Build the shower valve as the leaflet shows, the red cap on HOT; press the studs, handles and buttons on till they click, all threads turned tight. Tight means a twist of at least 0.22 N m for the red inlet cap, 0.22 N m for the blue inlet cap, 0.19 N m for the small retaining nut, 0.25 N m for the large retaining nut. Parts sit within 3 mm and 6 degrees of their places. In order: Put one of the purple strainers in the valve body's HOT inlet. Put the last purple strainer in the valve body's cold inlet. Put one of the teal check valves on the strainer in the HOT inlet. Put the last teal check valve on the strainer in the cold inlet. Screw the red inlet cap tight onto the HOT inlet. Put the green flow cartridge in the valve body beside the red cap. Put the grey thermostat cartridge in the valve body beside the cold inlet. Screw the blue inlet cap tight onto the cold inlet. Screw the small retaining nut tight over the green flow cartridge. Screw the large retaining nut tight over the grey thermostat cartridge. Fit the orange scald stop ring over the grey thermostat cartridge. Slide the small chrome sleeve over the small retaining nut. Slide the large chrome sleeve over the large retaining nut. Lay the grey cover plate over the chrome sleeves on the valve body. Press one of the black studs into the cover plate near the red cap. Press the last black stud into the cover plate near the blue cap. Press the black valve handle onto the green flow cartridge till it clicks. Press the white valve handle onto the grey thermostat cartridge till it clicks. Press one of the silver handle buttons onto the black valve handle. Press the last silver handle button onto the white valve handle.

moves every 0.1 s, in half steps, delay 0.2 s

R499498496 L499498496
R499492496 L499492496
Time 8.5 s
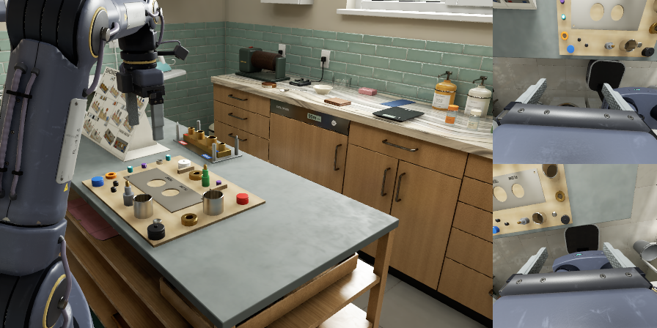C523 R447568457500600500560500420110e444509379 L381567530500600500559500419110e347509459

R500480498e500482500 L500478498e500482500
R500464498e500464500 L500462498e500464500
R499456496e500456500 L499454496e500456500
R499458496e500458500 L499458496e500458500
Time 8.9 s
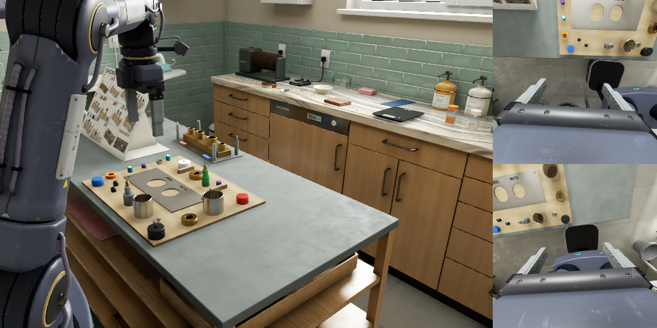C523 R447565457500600500560499420110e444508379 L381564530500600500559500419110e347507459

R500468498e500464500 L499468496e500464500
R500486498
L500496498
hold
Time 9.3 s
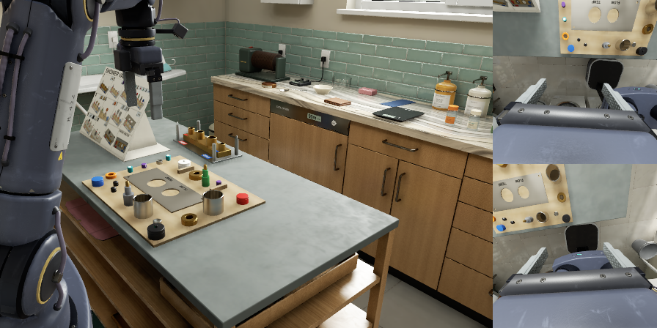C523 R447557457500600500560500420110e444499379 L381557530500600500559500419110e347498459

hold
hold
hold
B500496502
B499489506
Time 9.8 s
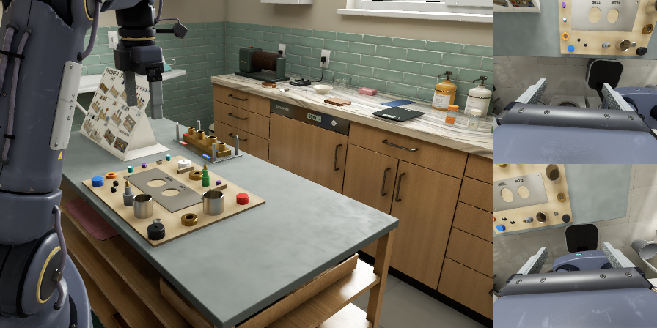C523 R447558457500600499560499420110e444499379 L381557530500600500559500419110e347498459

B499481511
B499473515
B498466518
B498460522
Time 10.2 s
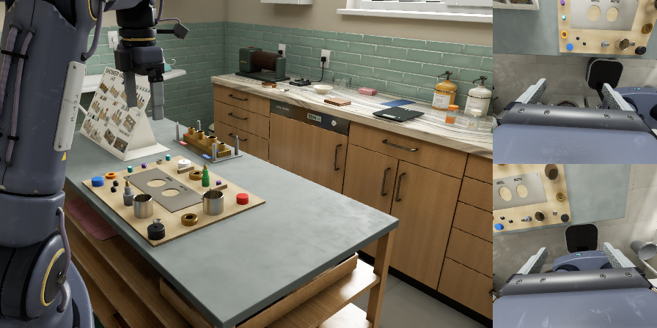C523 R448558455500600499561499421110e447499376 L380557526500600500561500420110e348498454

B498455525
B498449528
B498444531
B498439534
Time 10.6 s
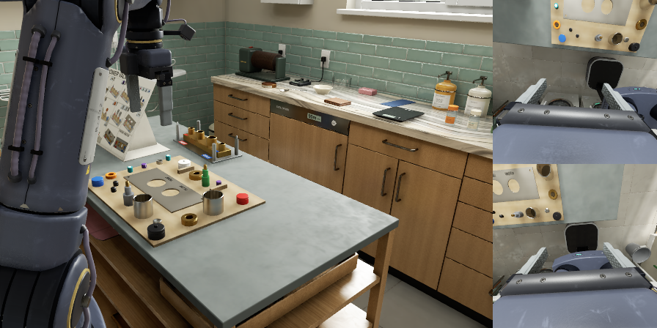C523 R454557445500600500566499425110e457499366 L381557512500600500566500425110e354498438

L501498496 B498435536
B498432538
B498430539
B498430539
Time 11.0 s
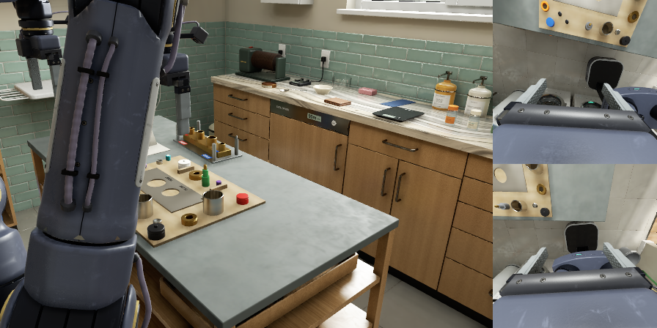C523 R463558431500600499573499432110e474499353 L384557490500600500573500432110e364498414

B498429539
B498427540
B498429539
B498432538
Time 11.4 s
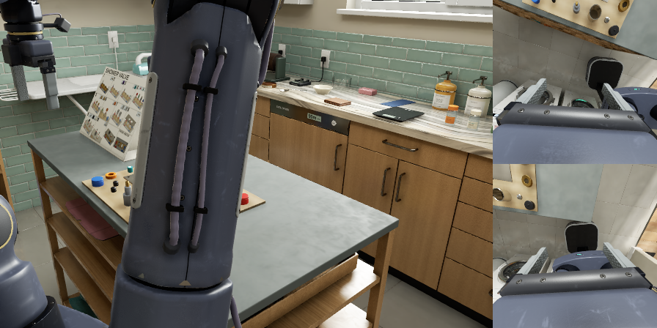C523 R475558415501600499581499441110e496499339 L390557464500600500581500441110e379498386

B498433537
B498438534
B498442532
B498447530
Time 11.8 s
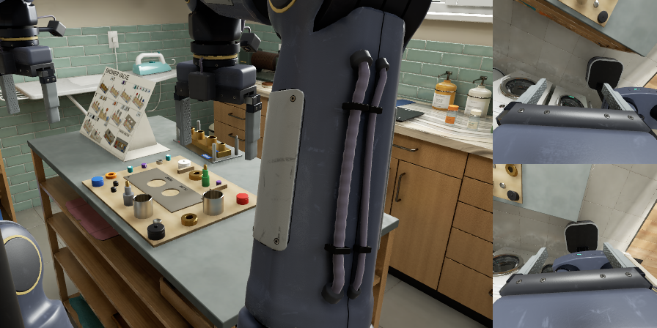C523 R490557401500600500587499451110e519499328 L400557440500600500587500450110e397498362

B498452527
B498457524
B498463520
B499471516
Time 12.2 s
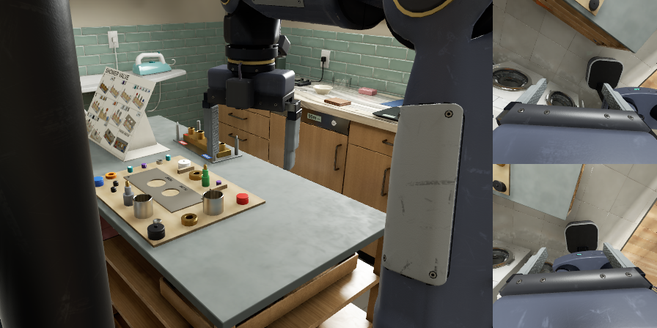C523 R502557391500600500591500459110e537499322 L408557422500600500591500459110e413498344

B499478512
B499485508
B499492504
B501497502
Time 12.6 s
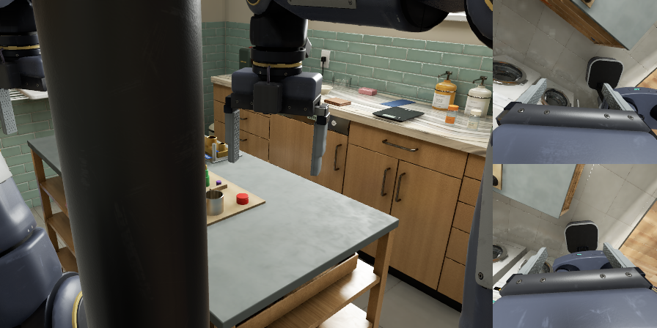C523 R509557386500600500593500464110e548499319 L414556412500600500593500463110e423498334

B503497502
B505494502
B507491503
B509487505
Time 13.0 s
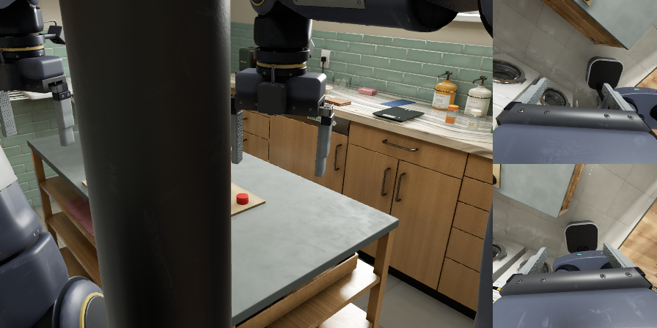C523 R510557386501600500594499465110e550499318 L415557411500600500593500464110e425498333

B512484506
B514481507
B516478509
B519475510
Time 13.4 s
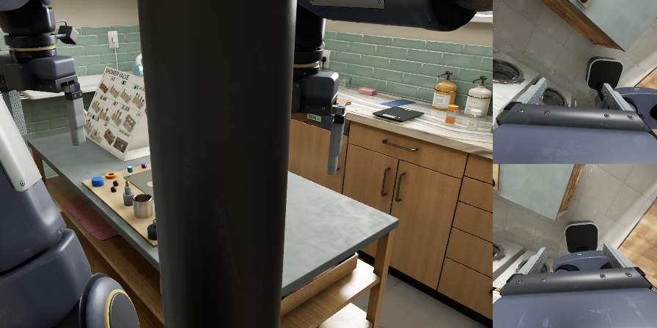C523 R515557388501600500594499466110e556499321 L420557411500600500594500465110e431498334

B521471511
B523468512
B525467513
B528463514
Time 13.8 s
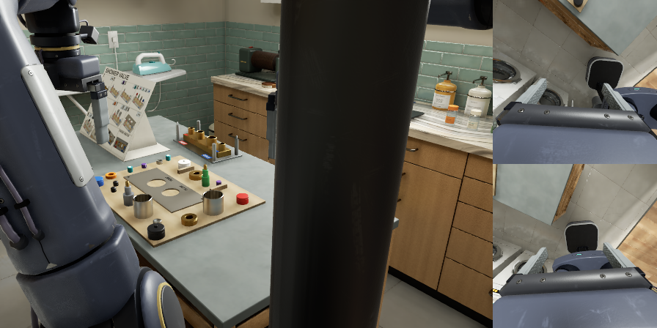C523 R525557392501600500595499469110e568499326 L429557413500600500595500468110e443498336

B528462514
B531458516
B533456517
B534455517
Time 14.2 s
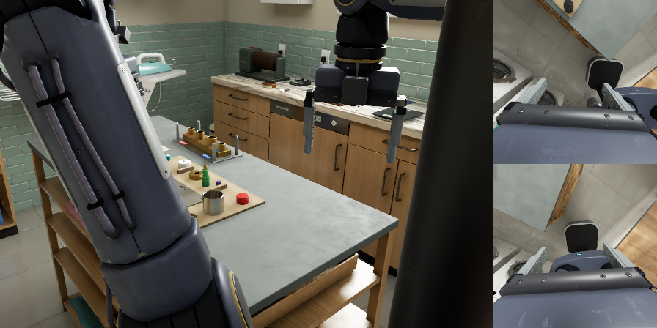C523 R540558399501600500596499473110e585499335 L443557416500600500596500472110e460498339

B536452519
B537450519
B539448520
B540447521
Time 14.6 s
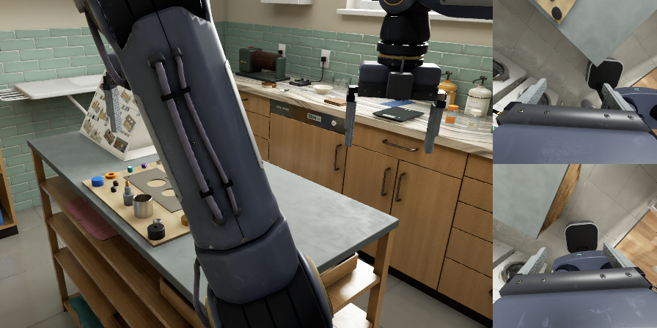C523 R558557408501600500598499478110e606499347 L460557420500600500597500477110e481498344

B542444522
B541444521
B542443521
B544442522
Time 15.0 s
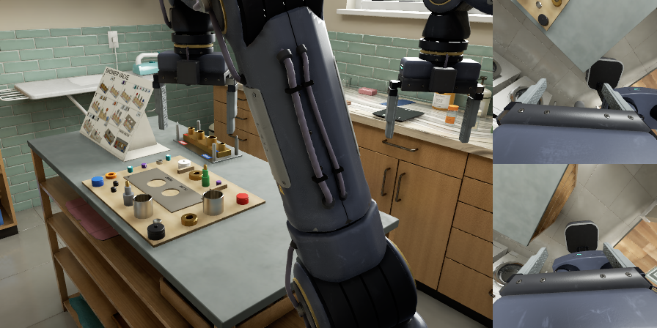C523 R578558420501600500599499484110e631499362 L480557426500600500599500483110e505498351

B546440523
B545441523
B545440524
B545440524
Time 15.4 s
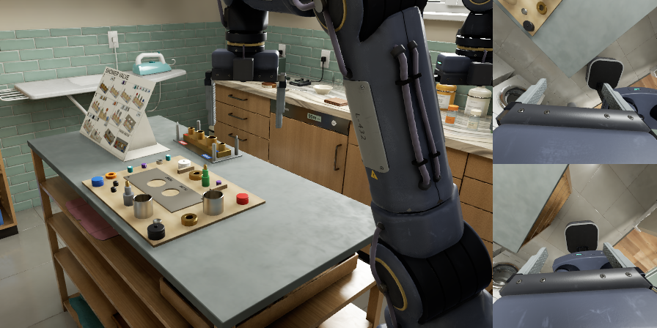C523 R600557435501600500600499491110e656499380 L502557434500600500600500490110e531498361

B545440523
B547438524
B545440523
B547438524
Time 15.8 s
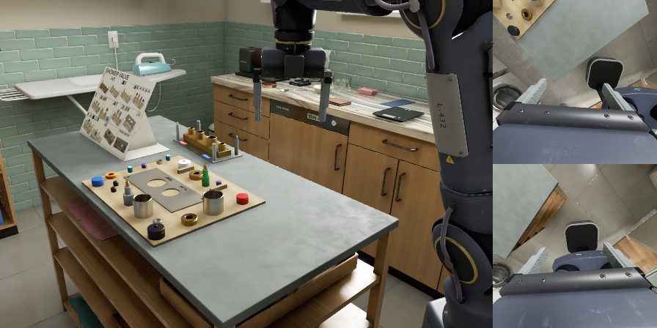C523 R620557451501600500600499498110e681499401 L522557443500600500600500497110e558498373

B544441522
B545440523
B545441523
B545441523
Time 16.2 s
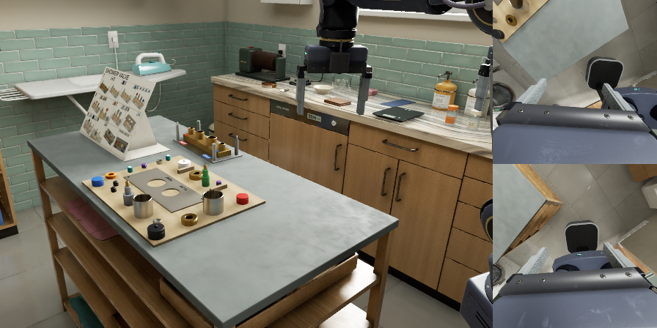C523 R641558470501600500600499505110e704499424 L544557455500600500600500504110e584498387

B542444521
B542444521
B541445521
B539448520
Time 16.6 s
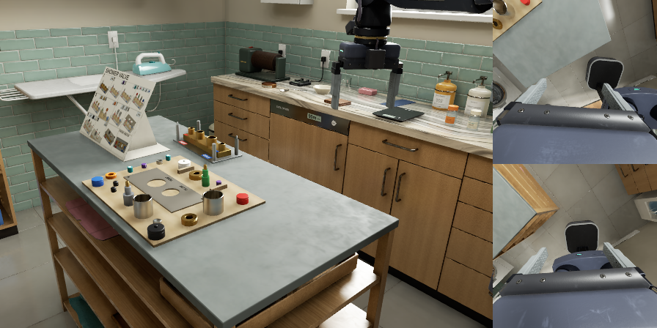C523 R659558489501600500599499512110e725499447 L563557467500600500599500511110e607498402

B538450520
B537450520
B535453518
B534454517
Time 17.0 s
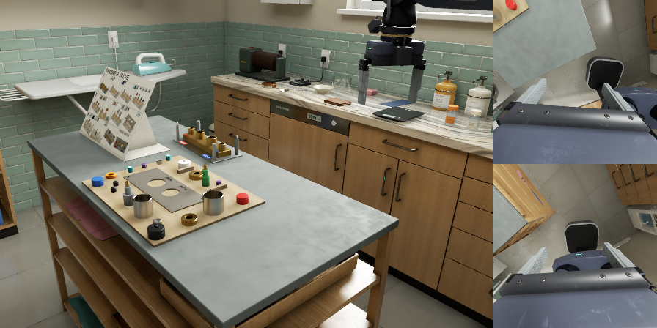C523 R674557507501600500598499518110e743499469 L579557479500600500599500517110e628498418

B532458516
B529461515
B528462515
B526464514
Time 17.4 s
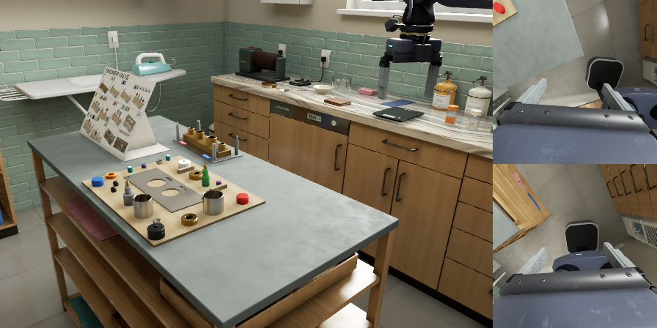C523 R686558523500600500597500523110e757499489 L594557491500600500597500522110e645498432

B525467513
B522471511
B519473510
B518475509
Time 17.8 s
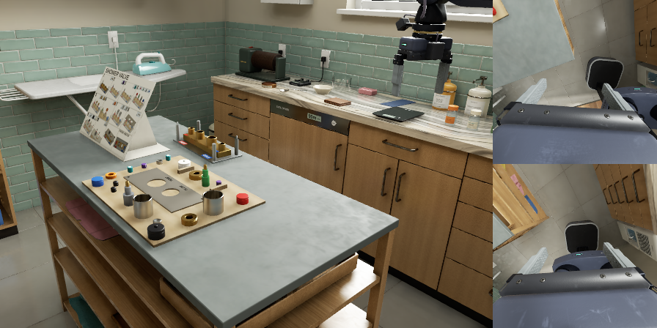C523 R695557537500600500596500527110e767499505 L604557500500600500596500526110e657498443

B516479508
B513482507
B511485506
B508488504
